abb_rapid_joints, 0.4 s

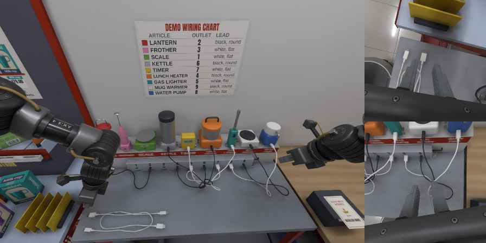R joints 118 73 -120 126 -59 -14 -54, 498 -408 247, 50 12 -86, 24 -97 0, 23. L joints 105 21 -135 116 -75 -3 90, 447 323 127, -1 44 -90, 100 1 0, 28. Torso joints 842. Base. Head -3 36. Camera 138 -6 694, 81 -4 -59, -5 -100 0
T_ROB_R: MoveAbsJ [118.4,72.8,-119.5,126.0,-58.6,-13.5,-54.3], vmax, fine, tool0;
T_ROB_R: g_MoveTo 22.9;
T_ROB_L: MoveAbsJ [104.7,20.6,-134.8,115.8,-74.6,-3.1,90.3], vmax, fine, tool0;
T_ROB_L: g_MoveTo 28.2;
Set_torso [842.3];
Set_base [0.0,0.0,0.0];
Set_head [-3.0,36.0];

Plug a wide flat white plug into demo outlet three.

T_ROB_R: MoveAbsJ [118.1,72.9,-119.6,125.9,-58.3,-13.7,-54.5], vmax, fine, tool0;
T_ROB_L: MoveAbsJ [95.6,21.5,-138.5,108.7,-70.2,-11.3,85.5], vmax, fine, tool0;
Set_torso [843.7];
Set_base [0.1,0.0,0.0];
